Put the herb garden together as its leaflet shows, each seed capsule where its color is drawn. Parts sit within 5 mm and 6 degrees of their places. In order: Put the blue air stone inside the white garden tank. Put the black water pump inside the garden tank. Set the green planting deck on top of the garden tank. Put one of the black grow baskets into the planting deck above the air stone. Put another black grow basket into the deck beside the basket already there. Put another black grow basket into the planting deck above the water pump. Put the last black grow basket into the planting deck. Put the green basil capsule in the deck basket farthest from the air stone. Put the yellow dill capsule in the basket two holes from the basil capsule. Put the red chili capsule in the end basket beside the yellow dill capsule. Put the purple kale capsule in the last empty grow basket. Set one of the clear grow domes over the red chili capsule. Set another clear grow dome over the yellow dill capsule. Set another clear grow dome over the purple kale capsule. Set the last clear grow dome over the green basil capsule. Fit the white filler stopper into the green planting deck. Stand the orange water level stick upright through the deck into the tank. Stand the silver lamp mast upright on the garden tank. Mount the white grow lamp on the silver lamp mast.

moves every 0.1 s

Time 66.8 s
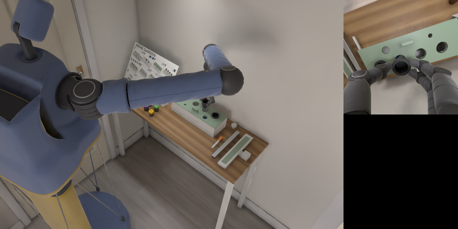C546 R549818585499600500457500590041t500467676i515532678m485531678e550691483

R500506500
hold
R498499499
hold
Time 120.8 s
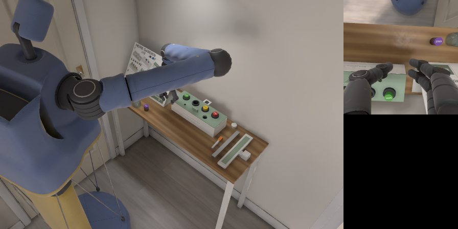C546 R487826596501600500428500569038t500469676i515530678m485529678e543692514

R444509515e483512541
R444511516e480511544
R446514515
R449516515
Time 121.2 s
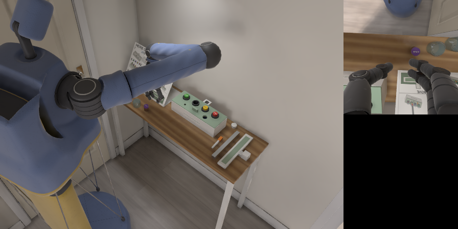C546 R465831603500600500428500569038t500469676i515530678m485529678e535696533

R455523512
R467520509e484518525
R481516504e491511514
R492510501
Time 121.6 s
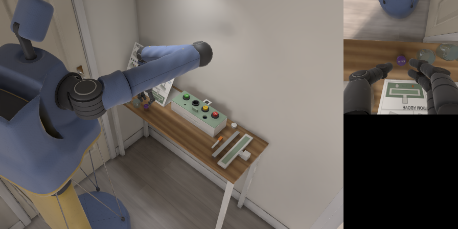C546 R453840607500600500428500569038t500469676i515530678m485529678e527703545

R497504500
hold
hold
R499499500
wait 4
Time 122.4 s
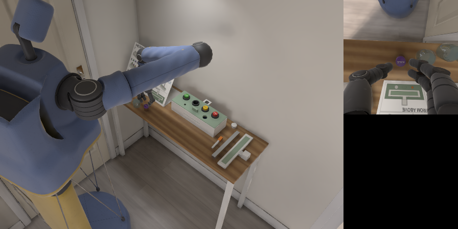C546 R453840607500600500428500569038t500469676i515530678m485529678e527704546

R498506497499501500500
R498514495t500504500i500495500m500496500
R498518496t500505500i500494500m500495500
R499515499m500495500
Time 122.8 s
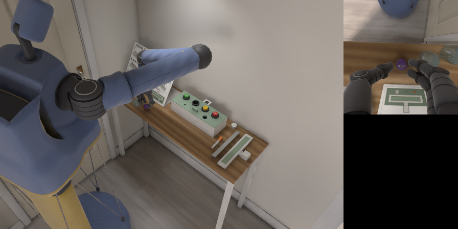C546 R453845606500600499429500570033t500471676i515527678m485527678e527708546

R499509499t500505500i500494500m500495500
Rt500505500i500494500m500495500
Rt500505500i500494500m500495500
Rt500501500i500494500m500495500
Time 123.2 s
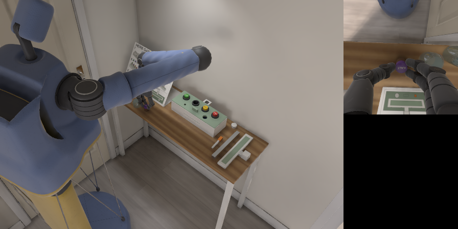C546 R453848606500600499429500570023t500476677i515521679m485522678e527710546

R499499500t500501499i500498499m500499499
Rt500505498i500497498m500498499
Rt500509497i500496497m500496498
Rt500509497i500494498m500495498
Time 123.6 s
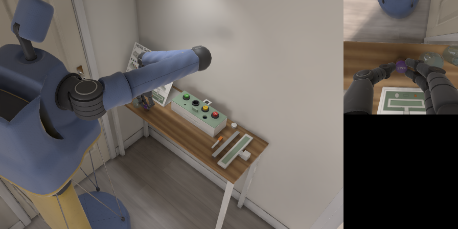C546 R453848606500600500429500570021t500477676i515520678m485521678e526710546

R499499499
Rt500507498
hold
hold
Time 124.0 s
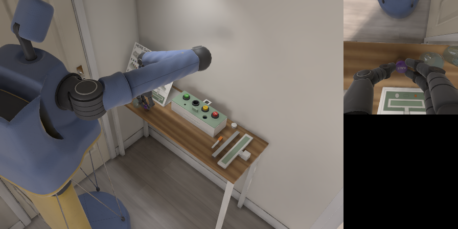C546 R453848606500600500428500570021t500477676i515520678m485521678e527710546

R499491500
R501482499
R511471495
R522465490e517475476
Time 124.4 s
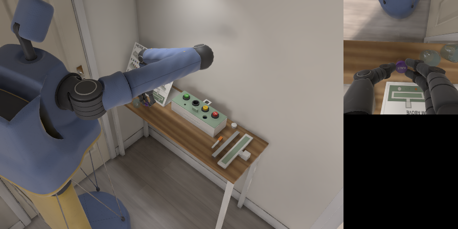C546 R456840605500600500429500570021t500477676i515520678m485521678e529706544

R534465487
R542470488
R547477488e522484459
R549478491e519482461
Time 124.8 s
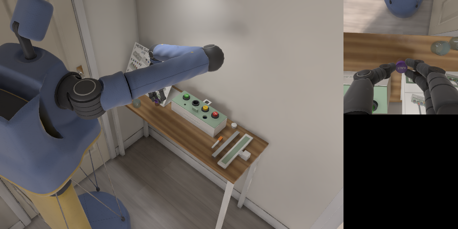C546 R475829599500600500428500570021t500477676i515520678m485521678e537696528

R550481493
R551483495
R552485496
R552486497e511493469
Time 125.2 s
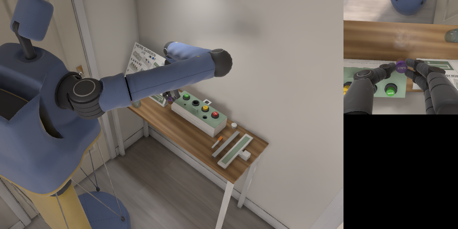C546 R499822597499600500429500570021t500477676i515520678m485521678e544690509

R552487498e508492474
R552488500e506495479
R553490502e505498483
R552492503e504498486
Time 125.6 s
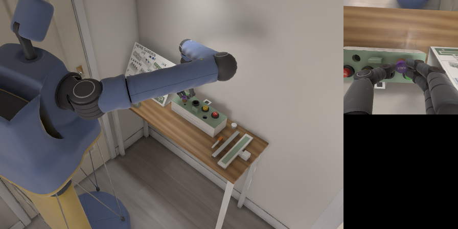C546 R519818597499600499428500570021t500477676i515520678m485521678e546688502

R547496503e502499492
R538499504
R525500503
R513501502
